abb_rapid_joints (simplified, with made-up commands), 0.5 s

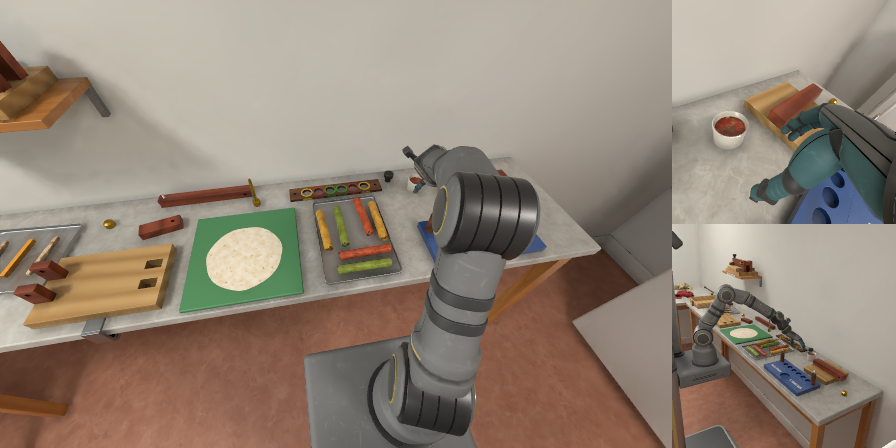R joints 20 22 0 101 -45 26 97, 549 -223 105, 35 10 -93, 27 -96 0, 68, tips 13 -1 105, 18 79 106, 3 80 105. Torso joints 522. Base. Head -10 50. Camera 15 145 630, 63 -11 -77, -17 -99 0
MoveAbsJ [20.4,21.8,-0.1,100.8,-45.4,25.8,96.9], v10, fine, tool0;
g_MoveTo 67.9;
Set_thumb [12.7,-1.0,104.5];
Set_index [17.5,79.5,105.6];
Set_middle [3.4,79.5,105.3];
Set_torso [522.1];
Set_base [0.0,0.0,0.0];
Set_head [-9.9,50.0];

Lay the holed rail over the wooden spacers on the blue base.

MoveAbsJ [23.1,25.3,11.6,94.8,-38.9,26.8,72.6], v200, fine, tool0;
g_MoveTo 68.0;
Set_thumb [13.0,-1.2,104.5];
Set_index [17.6,79.4,105.7];
Set_middle [3.3,80.0,105.3];
Set_base [0.1,0.0,0.0];
Set_head [-9.8,50.0];
